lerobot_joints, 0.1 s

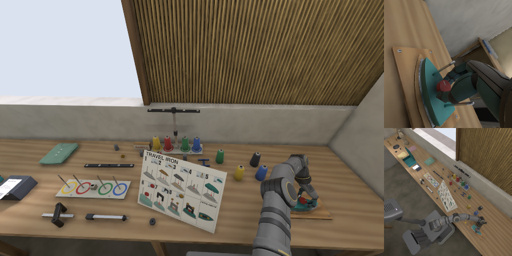R joints 19 83 -50 40 17 82 107, 423 -386 850, -1 3 -100, -86 -50 0, 26, tips 13 20 105, 17 58 105, 4 58 105. Torso joints 584. Base. Camera 27 162 1574, 80 3 -59, 4 -100 0
{"j1.pos": 19.4, "j2.pos": 83.1, "j3.pos": -49.8, "j4.pos": 39.8, "j5.pos": 16.7, "j6.pos": 81.8, "j7.pos": 107.4, "grip.pos": 32, "thumb_x.pos": 13.0, "thumb_y.pos": 20.0, "thumb_z.pos": 104.6, "index_x.pos": 17.2, "index_y.pos": 58.0, "index_z.pos": 105.1, "middle_x.pos": 4.0, "middle_y.pos": 58.4, "middle_z.pos": 105.0, "t1.pos": 583.6, "forward.pos": 0.0, "left.pos": 0.0, "turn_left.pos": 0.0}

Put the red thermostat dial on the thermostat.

{"j1.pos": 19.8, "j2.pos": 84.0, "j3.pos": -49.5, "j4.pos": 39.1, "j5.pos": 16.8, "j6.pos": 81.5, "j7.pos": 107.9, "grip.pos": 13, "thumb_x.pos": 14.0, "thumb_y.pos": 31.3, "thumb_z.pos": 102.3, "index_x.pos": 16.9, "index_y.pos": 51.5, "index_z.pos": 103.5, "middle_x.pos": 4.3, "middle_y.pos": 54.2, "middle_z.pos": 103.7, "t1.pos": 583.6, "forward.pos": 0.0, "left.pos": -0.2, "turn_left.pos": 0.0}
